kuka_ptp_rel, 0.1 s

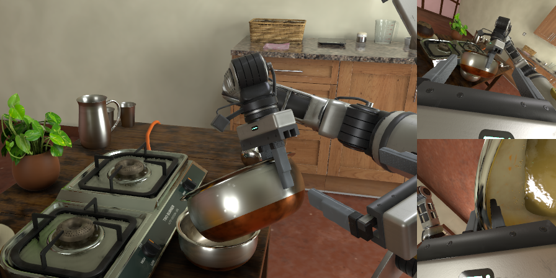R joints 108 63 -79 119 -53 85 57, 336 -153 256, -4 49 -87, 8 -87 -49, 16. L joints 57 32 -20 105 -60 71 -15, 407 56 373, -7 -100 -7, -96 5 26, 110. Torso joints 274. Camera 818 375 614, -49 -79 -36, -85 52 1

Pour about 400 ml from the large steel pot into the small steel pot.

R: PTP_REL {A1 -0.27, A2 0.69, A3 0.38, A4 -0.20, A5 0.77, A6 -0.23, A7 -0.68}
R: GRIP(0.0)
